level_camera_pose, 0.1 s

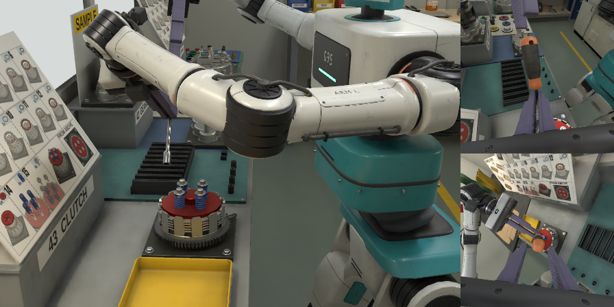R -115 211 1140, -3 71 -70, -16 69 70, 46. L -122 319 1024, 26 69 68, 97 -16 -20, 6. Base. Camera 549, 0 37 93, 100 0 0
R471553535497571430484569570046 L470580506526569568597484480006 B500500500

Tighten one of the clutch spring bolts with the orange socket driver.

L469579506526569568597484479000
